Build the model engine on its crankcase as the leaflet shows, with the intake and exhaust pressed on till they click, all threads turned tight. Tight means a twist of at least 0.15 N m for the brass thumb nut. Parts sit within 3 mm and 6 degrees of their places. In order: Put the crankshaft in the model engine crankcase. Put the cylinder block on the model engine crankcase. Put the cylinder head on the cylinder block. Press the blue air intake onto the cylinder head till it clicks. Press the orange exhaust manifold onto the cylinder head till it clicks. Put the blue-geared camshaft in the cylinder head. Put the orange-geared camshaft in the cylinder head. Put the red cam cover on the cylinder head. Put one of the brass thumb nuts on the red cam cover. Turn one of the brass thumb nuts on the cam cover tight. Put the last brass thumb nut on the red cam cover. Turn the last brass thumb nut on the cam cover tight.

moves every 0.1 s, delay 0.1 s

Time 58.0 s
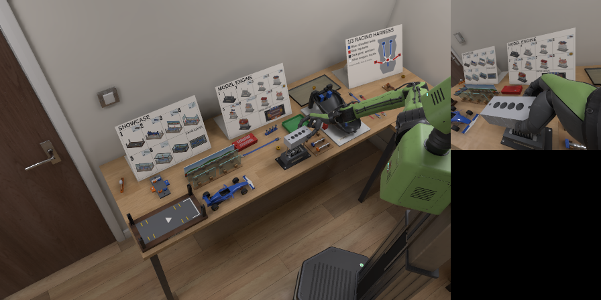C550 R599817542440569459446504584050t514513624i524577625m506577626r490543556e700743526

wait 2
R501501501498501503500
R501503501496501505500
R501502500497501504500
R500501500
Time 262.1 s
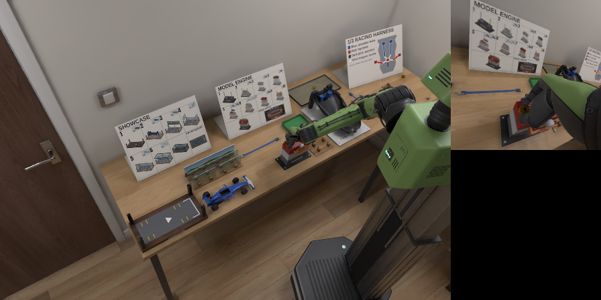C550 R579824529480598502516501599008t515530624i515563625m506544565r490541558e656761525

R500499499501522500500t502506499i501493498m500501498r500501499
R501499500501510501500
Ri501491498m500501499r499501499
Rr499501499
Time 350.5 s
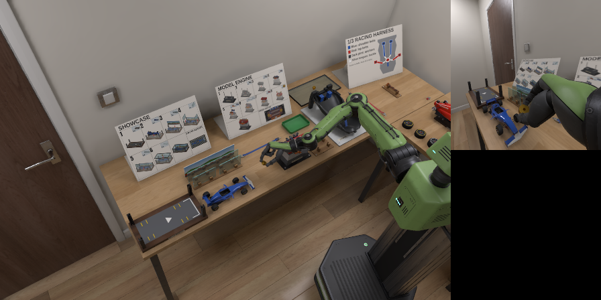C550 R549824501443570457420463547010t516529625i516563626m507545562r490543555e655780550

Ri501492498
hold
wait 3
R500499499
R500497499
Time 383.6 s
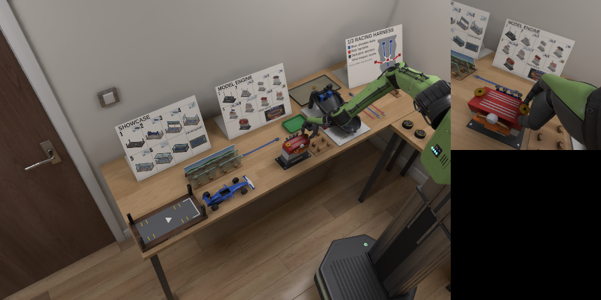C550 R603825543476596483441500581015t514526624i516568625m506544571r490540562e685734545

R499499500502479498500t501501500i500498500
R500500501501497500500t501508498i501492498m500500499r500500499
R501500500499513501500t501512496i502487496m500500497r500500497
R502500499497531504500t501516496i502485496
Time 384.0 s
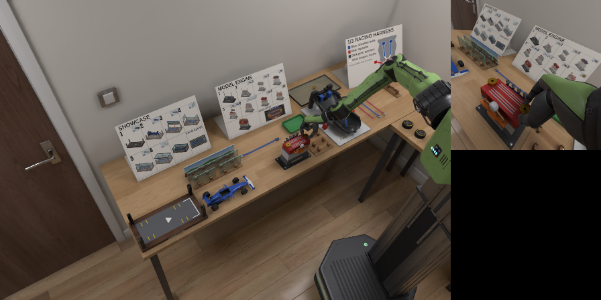C550 R603825543484597480423500564011t515529624i515565625m506544574r490540566e681727548

R503500499496544507500t502517495i503483494m500500497r500500497
R503499498497550507500i502484495m500500497r500500497
R502500497499551505500t503515496i502486496m500500497
R501500497500552502500t502512497i501488497m500500497r500500497
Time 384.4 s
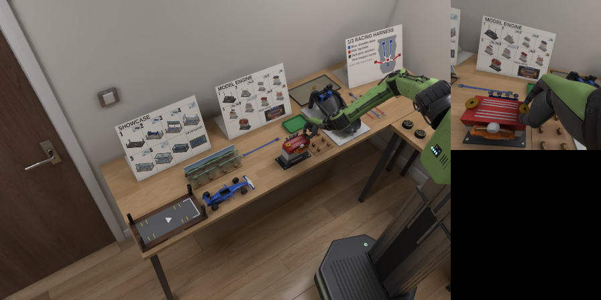C550 R603825543465593493481500598008t514530624i515563625m507544569r490540561e686740541

R500499497500552500500t502510497i501490497m500500497
R499499497500551500500t502508498i501492498m500500497r500501497
R499500497501548501500t502505499i501494498m500500497
R500499497501536501500t502503499i501496498m500501498r500501499
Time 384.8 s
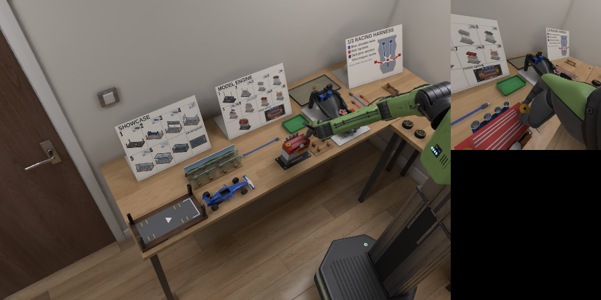C550 R603825543468593520555501584009t515531624i515564626m507544566r490541558e677761524

R500499498502522500500t501502500i500496499m500500501r500501501
R500499500501511500500t500503499i500493498
R501499500t500507498i501489497
Rt501510497i502486496m500501499r500500499
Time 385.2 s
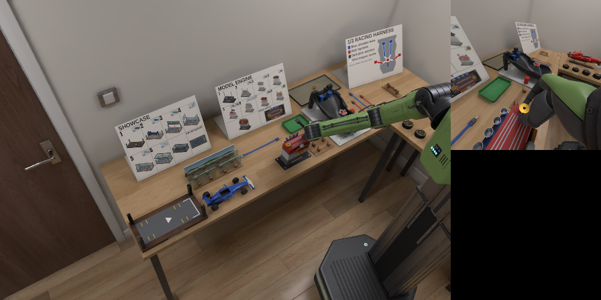C550 R603824543475592530577500564009t515531624i515565625m507544566r490542558e667766517

Rm500501498
R501499500500498500500t501507498i502490497
R501499501499492499500t500502499i500497499m500499501
R501499502499483499500t500499500i500501500r500500501
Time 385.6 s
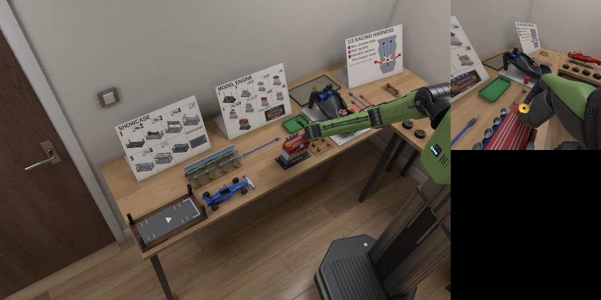C550 R603825543475592530577500564009t515531624i515564625m507545564r490542557e667766517

R502499503499468499500t500498500i500502500
R502500504499455499500t499497500i500503500
R502500504500449499500
R501500504500448500500i500501500
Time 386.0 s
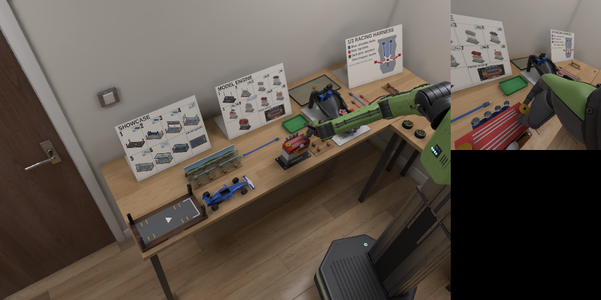C550 R603824543465593512533500594013t515528624i515567625m507544565r490542558e678760525

R499500503500448499500t500499500m500500501r500500501
R498500502500448496500t500499500
R497500502502448493500m500500501
R497500501504451493500t500503500i500497500m499500508r500498507
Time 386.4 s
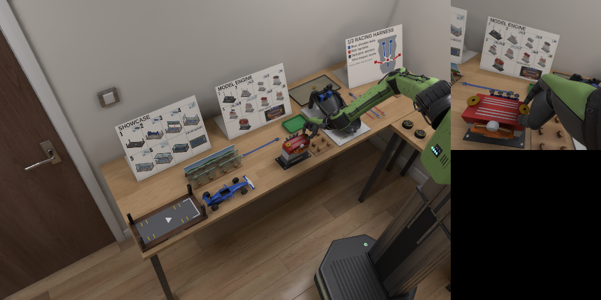C550 R603824543468594489467500594014t515527624i515568625m507543566r490542559e686739542

R498499501504463495500i500496500
R500499501502479498500i500496500
R501499500500497500500t501506499i501493498m500501501r500500501
R501500500499513501500t501516495i502483494m500500497r500500497
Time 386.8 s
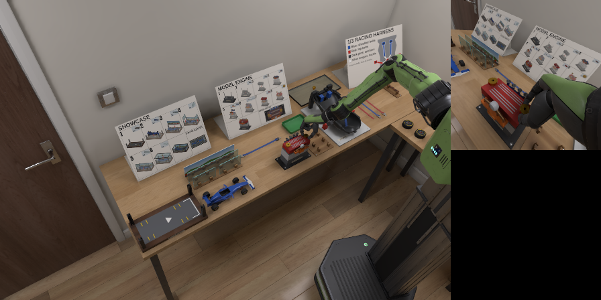C550 R603825543484597480422500563011t515529624i515565625m506543574r490540566e681727548

R502500500497530504500t502521493i503479492
R503499499496544507500t502519494i503481494m500500497r500500497
R503500498497551507500t502517495i503484495m500500497r500500497
R502500497499551505500t502519494i503483494m500500497
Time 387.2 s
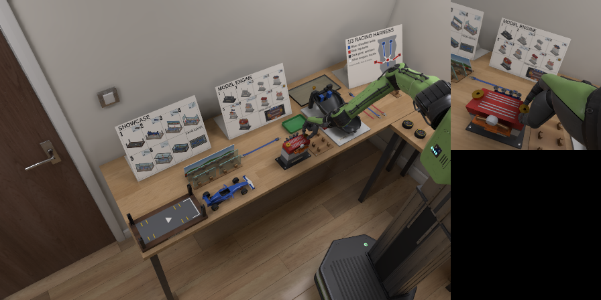C550 R603825544469594487463500593008t515530624i516563625m506544570r490540562e685734544

R501499497500551502500m500500497r500500497
R500499497500551500500t503517495i502484495m500500497r500501497
R499499497500551500500t502515495i501486495m500500497
R499499496501549501500t503513496i501488496m500500497r500501498
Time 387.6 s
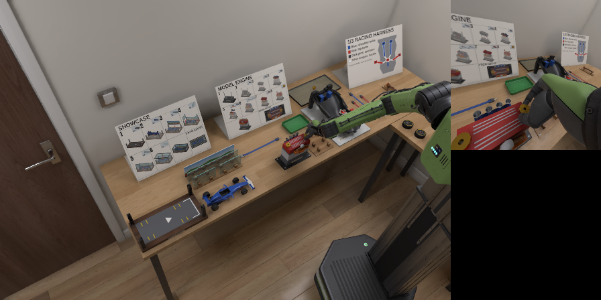C550 R603825543465593513538501593008t514531624i516563625m506544566r490541559e682757529

R499499497501537501500t503511497i501489496r500501498
R500499499501521500500t502507498i501491497
R501499500500503500500t500502499i500496499m500500501r500500501
R502499501499487499500t499499500i500499500
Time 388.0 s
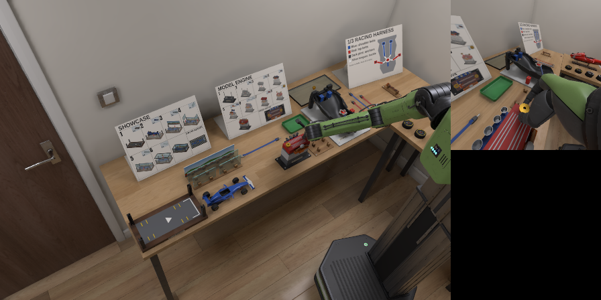C550 R603825543474592529575500566008t516532623i515565625m506544564r490542556e668766517

R503499503499469499500t499497500i500501500
R503499505499455499500t499496500i500502500
R502500505500449499500
R501500504500447499500
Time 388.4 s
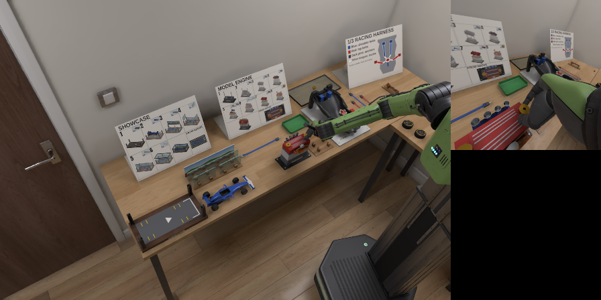C550 R603824543465593512534500594013t515528623i515567625m506544565r490542558e678760525

R499500503500447498500
R498500502500448496500
R497500502502447494500m500500502r500499501
R498499501504449493500t501502501i500496500m500500509r500499508
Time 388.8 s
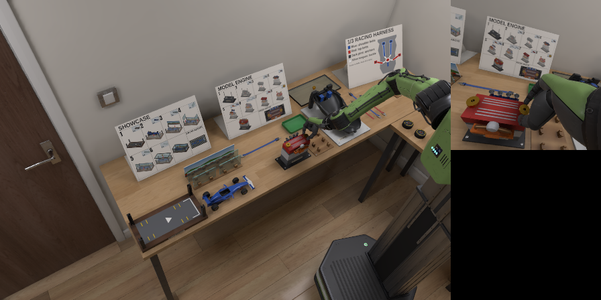C550 R603825544468594489467500595014t515527623i515568625m506544565r490542558e686739542

R499499500504462495500t500502501
R499499500502479498500t500503501i500496500
R500499500500497500500t500503499i500496499
R501500500499512501500t501511497i501489497m500500498r500500498
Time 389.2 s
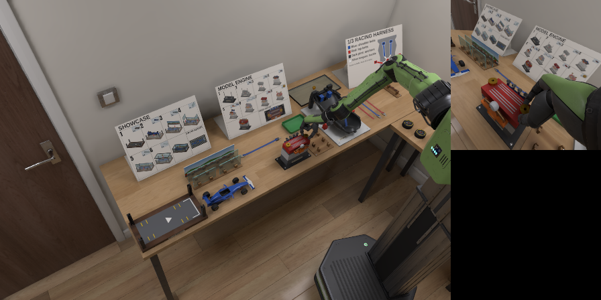C550 R603825543484597480422500563011t515528625i515565626m506543574r490540566e682727548

R502500500497530504500t501512496i502488496m500500497r500500497
R503500499496545506500t501510497m500500497
R503500498497550507500t501509498i501491498m500500497r500500497
R502499497499551505500t502512497i501490497m500500497r500500497
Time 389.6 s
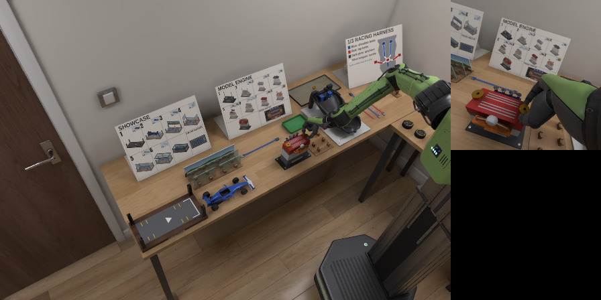C550 R603825543469594487462500593009t514530624i516563625m506544571r490541563e685735544

R501499497500552502500t502514496i501487496m500500497
R500500496500552500500t502511497i501489497m500500497r500500497
R500499496500551500500m500500497
R499499496501549501500m500500497r500501497
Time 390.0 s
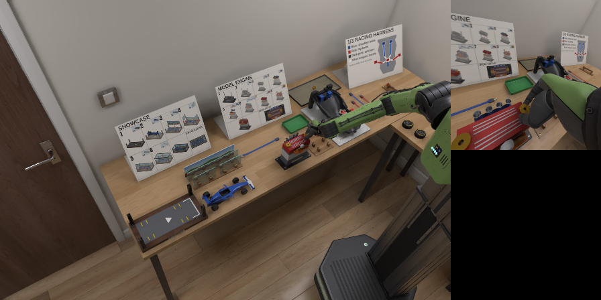C550 R603825543466593514538501592008t515530624i515564625m506544567r490541559e681757528

R499499497501536501500m500500497
R500499498502522500500t502508498i502490497m500501498r500501498
R501499499501510500500t501505499i501491497m500501498r500501499
Rt501504499
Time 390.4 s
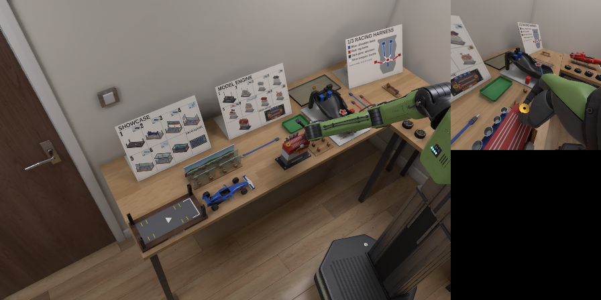C550 R603825543475592529576500565009t515531624i515565626m507544564r490542557e668766517

Ri501492498r500501499
Rt501507498i502489497
R501499500500498500500t500506499i501491498
R501499500500492499500t500502499i500497499
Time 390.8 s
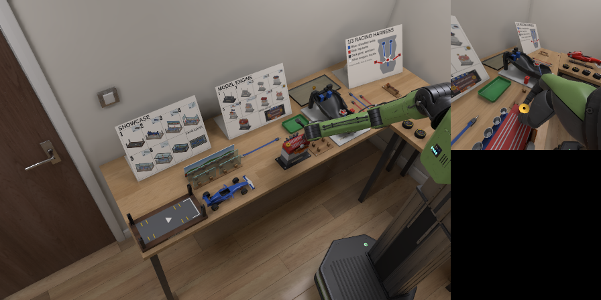C550 R603825543475592530577500564009t516530624i516564625m507545563r490543556e667766517

R501499501499484499500t500499500i500501500r500499501
R502499503499469499500t500498500i500502500
R502500504499455499500t500496500i500502500
R502500505500449499500
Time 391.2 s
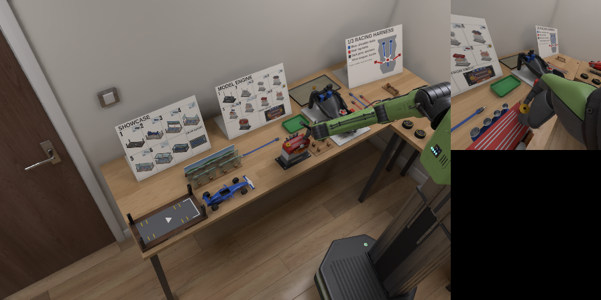C550 R603824543468593519551500586012t516529624i515567625m507545563r490542557e674764521

R501500504500448500500m500500501r500500501
R499500503500447498500i500501500m500499505r500499504
R498500502501447496500
R498500502502448494500t500499501m500499507r500499505
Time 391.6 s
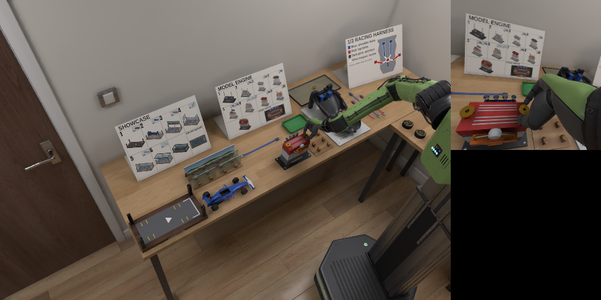C550 R603825544466594492476499597015t516526624i515568625m507544566r490541559e686745538

R498500501503450493500t499502501i500495500m500500508r500499506
R498499501503462495500t499503501
R499499501502478498500t500504499i500496499
R500500500500497500500t501514496i502487496m500500499r500501499
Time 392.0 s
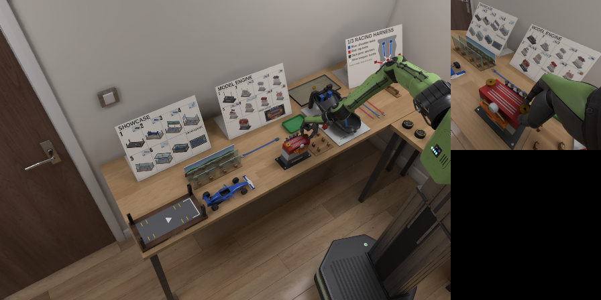C550 R603825543483597480424500565012t515528625i515565626m507543574r490540565e682728548

R501499500499513501500t501511497i502489497m500500497r500500497
R502499499497531504500t501513497i502488497
R503500499496544506500t501516495i502484495m500500497r500500497
R503500498498550507500t503516495i502485495m500500497r500500497
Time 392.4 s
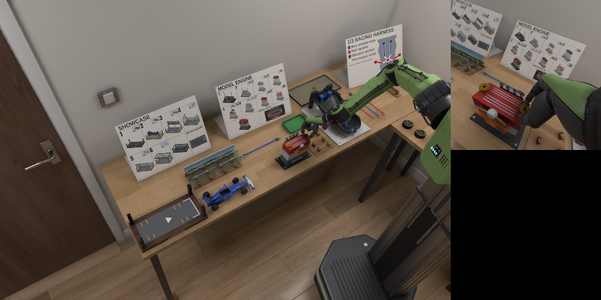C550 R603825543474595483445500584009t514530624i516563625m507544571r490540563e684731546

R502500497499552505500m500500497
R501499497500551502500t503514496i502488496m500500497r500500497
R500499497500551500500t503510498i501491498m500500497
R499499497500551500500i501490497m500500497r500501497
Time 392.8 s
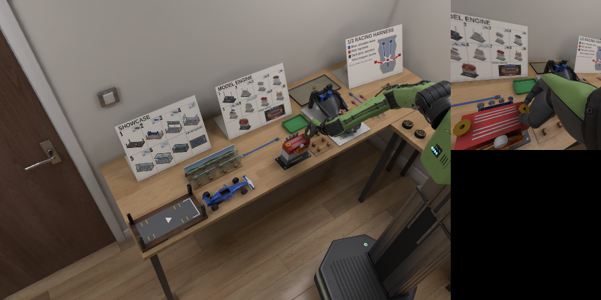C550 R603825543464593507519500598008t514530624i516563625m507544568r490540559e685752533

R499499496501549500500i501490497m500500497
R499499497501536500500t502508498i500491497m500500497
R500499499501521501500t501505499i500494498r500501499
R501499500501503500500t500501500i500497500m500500501r500500501
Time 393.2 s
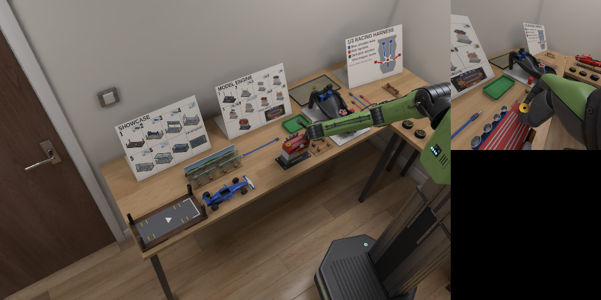C550 R603825543474592527573500569008t515531624i515565625m507544564r490541557e669766518

R502499501499487499500t500499500i501500500
R502499503499469499500t500497500i501501500r500499501
R502500505499455499500t499496500i501502500m500500501
R502500505500449499500t499496500i500503500
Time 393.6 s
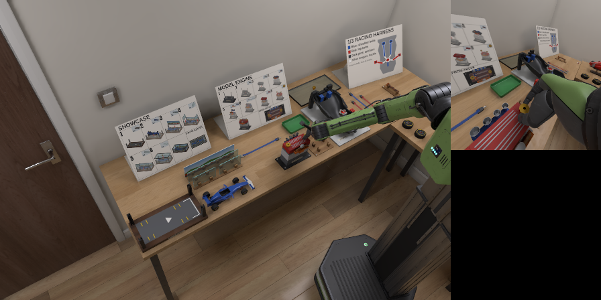C550 R603825543468593518550500586012t515529624i516567626m507544565r490541558e674764521

R501500504500448500500i500502500m500500501
R499500503500448498500m500500503r500500503
R498500502500448496500t500499500m500500504r500500504
R497500501502448494500i499500500m499500505r500499505
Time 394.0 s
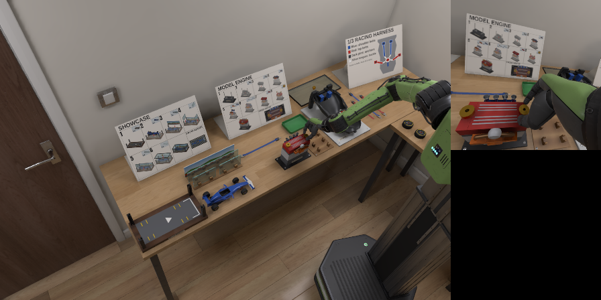C550 R603825544466594492476499597016t515526624i516569626m507544567r490541559e686745538

R498500501504451493500t500504500i499495500m499500506r500500506
R499499501503463495500t501505499i500494499r500500504
R499499501502479498500t501517496i502483495m500500501r500501500
R500499500500497500500t503526491i504474490m500500497r500500497
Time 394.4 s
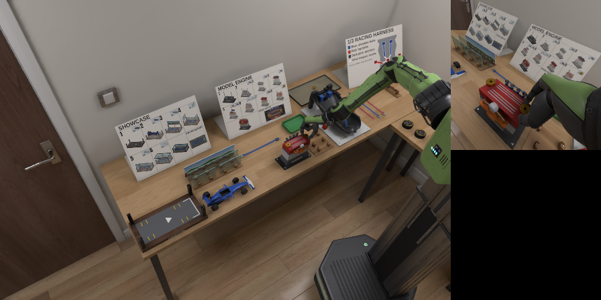C550 R603825543484597480424500564011t515529624i515565625m506543574r490540565e682728548

R501499500499513501500t502521493i503480493
R502500500497531504500t502521493i504480493m500500497r500500497
R503500499496545506500t501519494i503482494m500500497r500500497
R503499498497550507500t501517495i502484495m500500497
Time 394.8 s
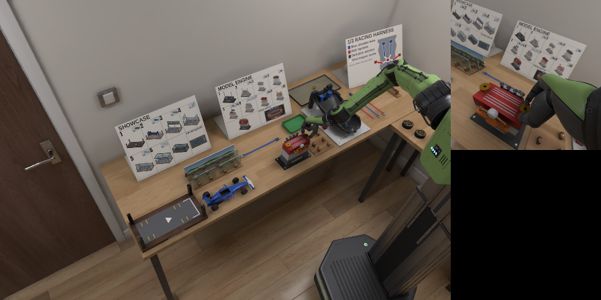C550 R603825543474595483445500584008t515531624i516563625m506543570r490541561e684731546

R502499498499551505500t501515495i501486495m500500497r500500497
R501500498500551502500t501513496i501487496m500500497
R501499497500551500500t501511497i501490497m500500497r500501497
R500499497500552500500t501508498i501493498m500500497
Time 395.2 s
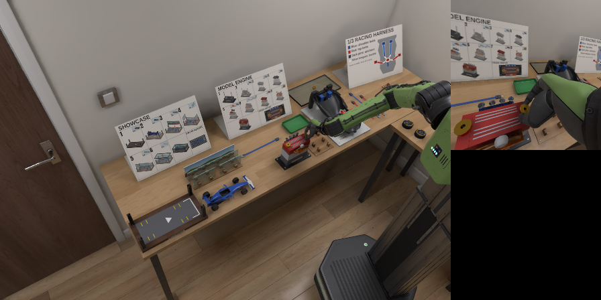C550 R603825543463593507519501598008t515530624i515564625m506544566r490541558e685752533

R500499497501549500500m500501498
R500499497501536500500m500501498r500501499
R500499498502522500500i501490497m500501499
R501499500501511501500t501508498i501488497r499502499
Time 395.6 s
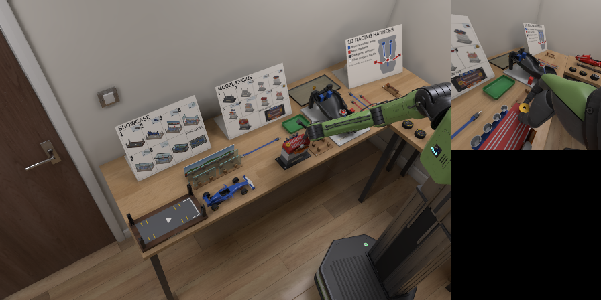C550 R603825543474592528573500568009t515531624i515566625m506545563r490542556e669766518

Rt501509497
Ri502487496
Ri502488497
R501499500500498499500t501507499i501492498
R501499500499492499500t500502500i500497500
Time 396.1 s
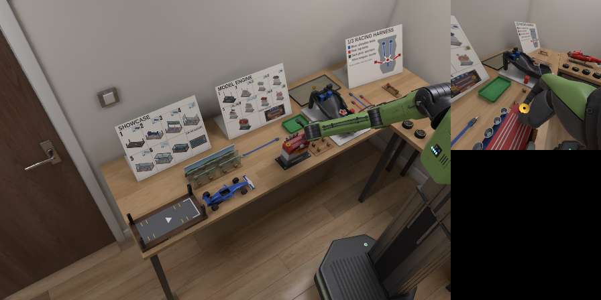C550 R603825543475592530577500564009t515531624i515565625m506545563r489544555e667767517

R502499502499483499500t500499500i500501500
R502499503499468499500t500498500i500502500
R502500504499455499500t500497500i500503500
R502500505500449499500i500502500
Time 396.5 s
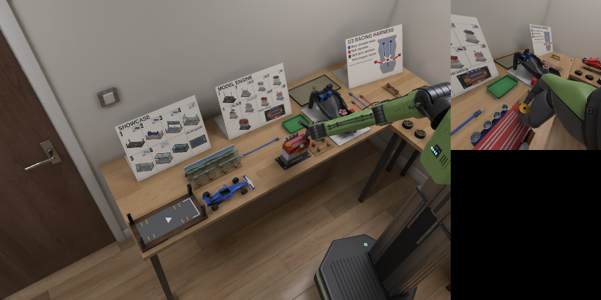C550 R603825543470593521558500581012t515529624i515567626m506545563r489544555e674764522

R501500504500448500500
R500500503500448498500t499499500
R499500502500447496500t499500499
R497500501502448494500
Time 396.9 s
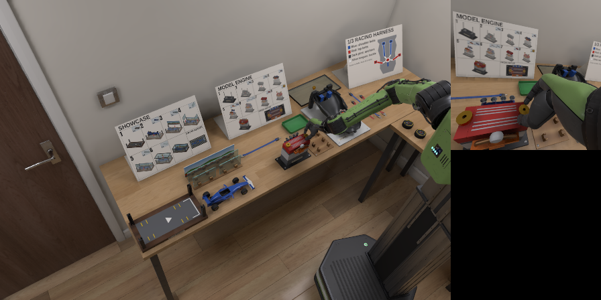C550 R603825544465594495486499599015t515527624i515569626m506545563r489544555e686745538

R497500501504451493500t500503500i500495499m500499512r501497511
R498499501503463495500t501507499i501490498m500499511r501497510
R499499500501478498500t500500501i500496500r500498509
R500499500500497500500t501505499i501495499r500500502
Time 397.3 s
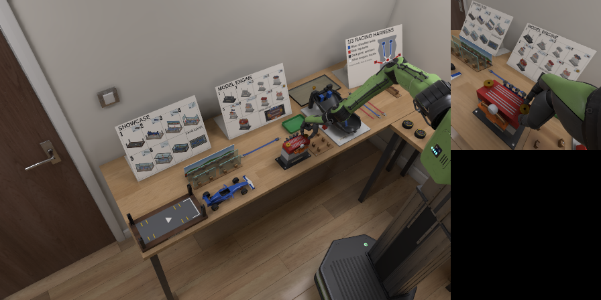C550 R603825543482596480426500567011t515528624i515565625m506543572r490541563e682728547

R501499500499513501500t501516495i503484494m500500498r500500498
R502500499497530504500t502526490i504475489m500500497
R503500499496544506500t502522492i503479491m500500497r500500497
R504500498498551506500t502522492i504479492m500500497r500500497
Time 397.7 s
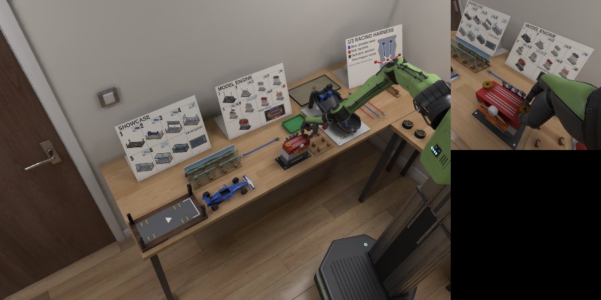C550 R603825543477596481438500578008t515530623i515562624m506544572r490541564e684731546

R503500497499552505500t502521493i504480493m500500497
R502499497500551502500t501520493i503481493m500500497r500500497
R501499497500551500500t501517495i501482494m500500497r500500497
R500499497500552500500t501516495i501484494m500500497
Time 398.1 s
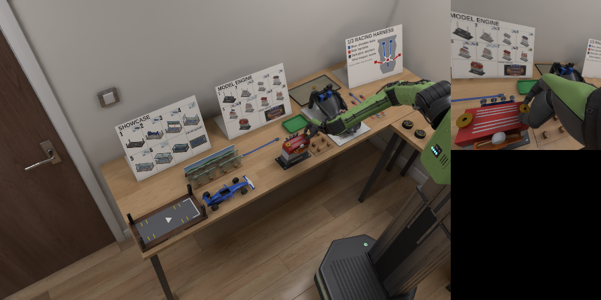C550 R603825543463593503510500600008t515531623i517563625m507544568r490541561e685752533

R500499496501549500500t501514496i502486495m500500497r500501497
R500499496501537501500t501512497i502487496m500500497
R501499497501521501500t501508498i501491497
R502499499500503500500t500502499i500496499m500500501r500499501
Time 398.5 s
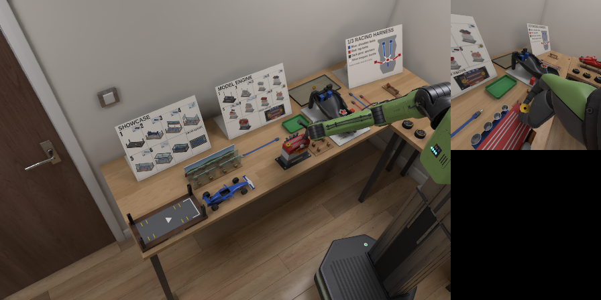C550 R603825543473592527571500571008t516531623i516565625m507544564r490541557e669766518

R502499501499487499500t499499500i500499500r500499502
R503499503499469498500t499498500i500501500
R503499504499455499500t499497500i500502500
R502500504500449500500
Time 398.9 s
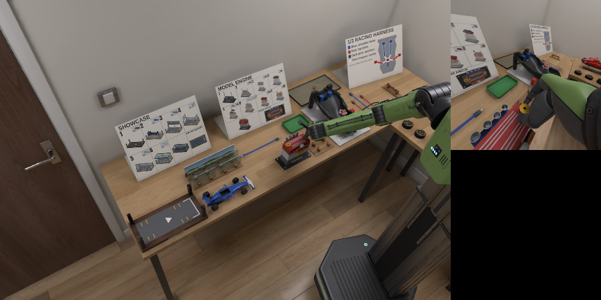C550 R603825543471593524565500576010t516530624i515566625m507544565r490541558e674764521

R500500504500447500500i500501500
R499500503500447498500
R498500502501447496500
R497500501502447494500
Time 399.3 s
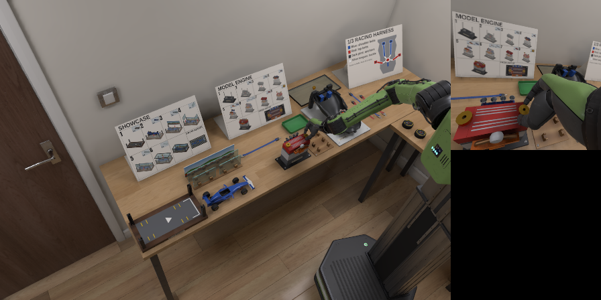C550 R603825544465593495486500599014t516527624i515567625m507544565r490541559e686745538

R498500501503450493500t499503501i499497500m500500509r500500508
R499499501503462495500t500503500i500496499r500500507
R499499500502478498500t501516496i502484495m500500505r500500504
R500500500500497500500t501520493i503480493m500500497r500500497
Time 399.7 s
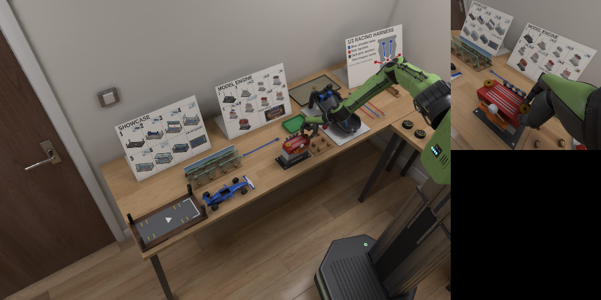C550 R603825543482596480426500567011t515528624i515566625m507543572r490540564e682728548

R500499500499513501500t501518494i503483494m500500497r500500497
R501499499497531504500t502519494i503482494m500500497r500500497
R502499498496544506500t502520493i503482494m500500497r500500497
R503499498498550506500i503481494
